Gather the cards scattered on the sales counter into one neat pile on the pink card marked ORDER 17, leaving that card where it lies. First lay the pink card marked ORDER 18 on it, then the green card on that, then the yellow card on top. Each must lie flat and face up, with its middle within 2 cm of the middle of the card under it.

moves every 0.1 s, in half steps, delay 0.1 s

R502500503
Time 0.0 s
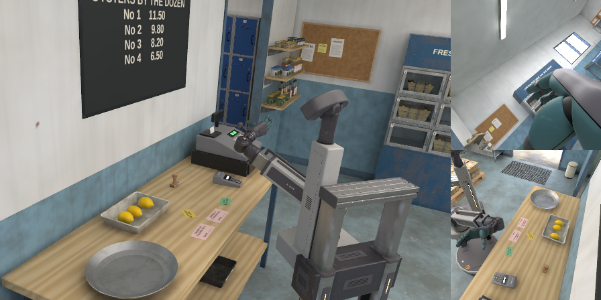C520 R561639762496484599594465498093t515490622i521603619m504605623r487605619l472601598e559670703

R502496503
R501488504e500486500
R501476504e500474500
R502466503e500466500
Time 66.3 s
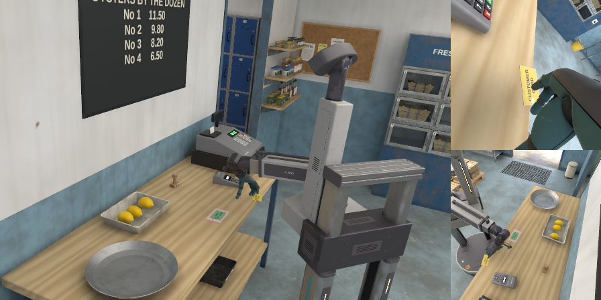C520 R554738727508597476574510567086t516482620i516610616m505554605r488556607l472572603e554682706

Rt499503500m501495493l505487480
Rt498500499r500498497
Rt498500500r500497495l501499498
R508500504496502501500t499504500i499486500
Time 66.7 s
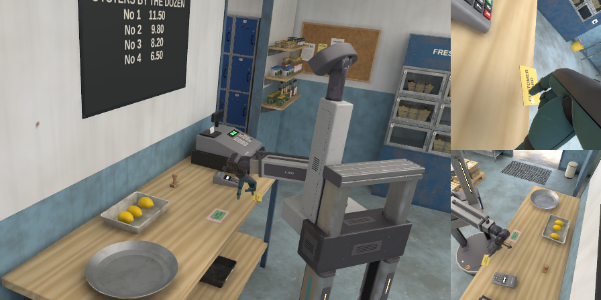C520 R554738727508597476574510567065t516490622i515603618m506537587r491534583l482533572e554682706

R517498508488506503500t500507500i500480493
R529492512477510505500t500510500i501480487
R543488515464516511500t500510500i502486488
R550486515458520516500t500509497i502490493
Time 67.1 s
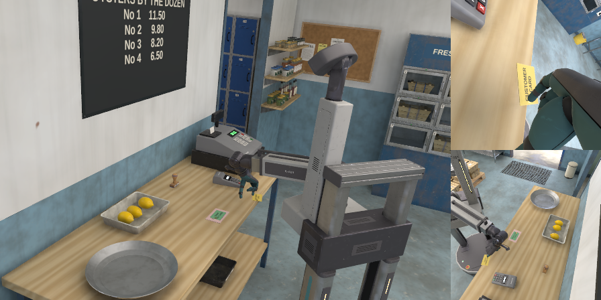C520 R557737728504594467576518562048t515497622i515583612m507537587r491531579l482532571e558681711

R550484515457520521500t500511489i501490497
R546488515459520525500t500510487i501494499
R543494515460520526500t501510488i501495500
R539498515462520530500t501510492i500495500
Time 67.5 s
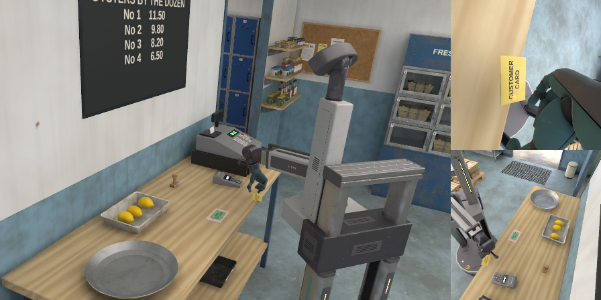C520 R567734729483578440579547540028t515511613i517571605m507537587r491531579l482532571e574678728

R535504517467522534500t501510495i500496500
R533510521471522536500t501510497
R533516524472522538500t501507499
R532522527476522540500t500505499i501493497m500499498r500500497l500500499
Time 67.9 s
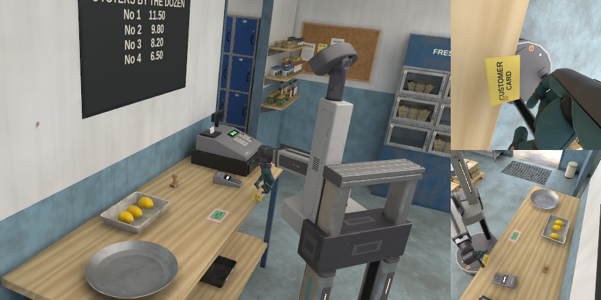C520 R574734732455553428567573512013t517523605i518566605m507537587r491531579l482532571e593682741

R531528530481524541500t500498500i500499500m499500500r500500498l500501500
R529538529485522536500t501500500i500501500
R523550523492516527500t501501499i500501500m500500501l500500501
R513550516497510517500t501504500i500502501
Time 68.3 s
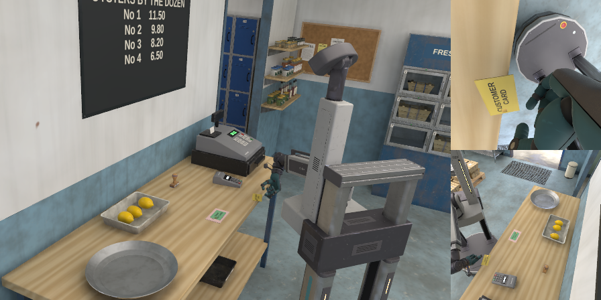C520 R579739738431525432542590489010t517526604i518564605m506536586r491531578l482532570e612694750

R506536508499506506500t500503500
R502520503500502500500
R501508502
hold
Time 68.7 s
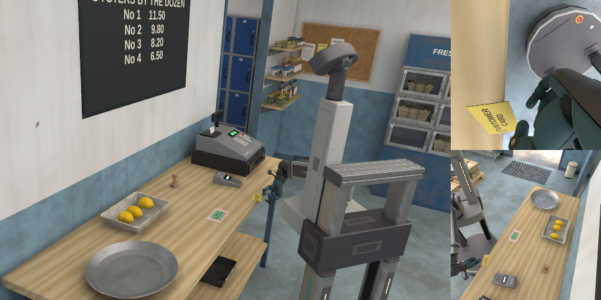C520 R581747740426517435534593486007t518529604i518566605m506536587r491531578l482532570e617703751

hold
R489500498
R477500494
R472500494
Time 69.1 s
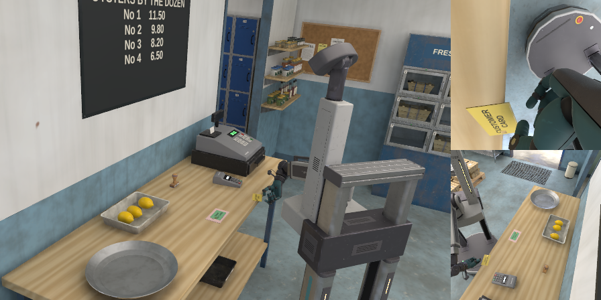C520 R580747739426518435535593486007t518530604i518566606m506536587r491531578l482532570e616703751

R474500493
R480500494
R487500499
hold
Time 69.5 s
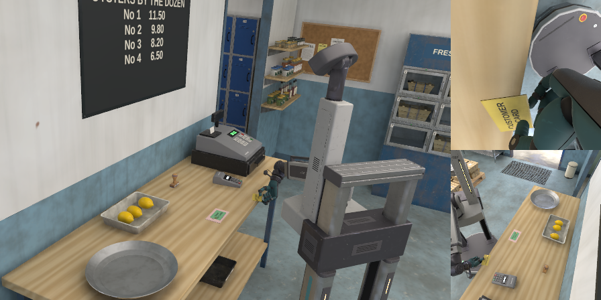C520 R574747738426518435535593486007t518530604i518566606m506536587r491531578l482532570e612703749

hold
Rt500501500i500498499
Rt500504500i501495499
Rt500504500
Rt500504500i501495499
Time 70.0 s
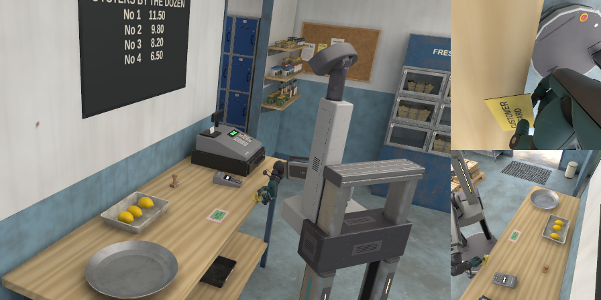C520 R574747738426518435535593486002t518532604i519562605m506536587r491531578l482532570e611703749

Ri500495499
Rt500502500i500495499
Rt499502500i500495499
Rt500503500i501495499
